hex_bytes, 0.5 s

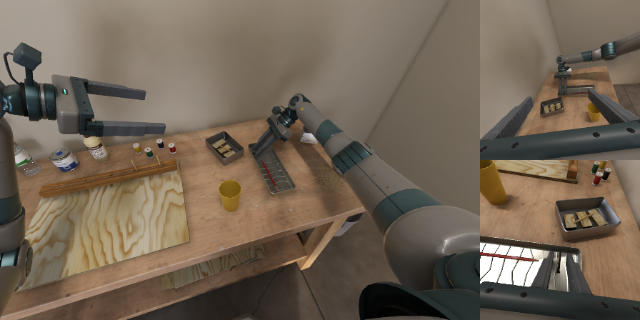R 77 624 663, -61 77 -17, -27 0 96, 28. L -216 267 421, 72 44 54, 54 14 -83, 128. Camera 648, 0 72 70, 100 0 0

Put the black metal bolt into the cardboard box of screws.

7FD7FA806800800800FF7800800800800800800000
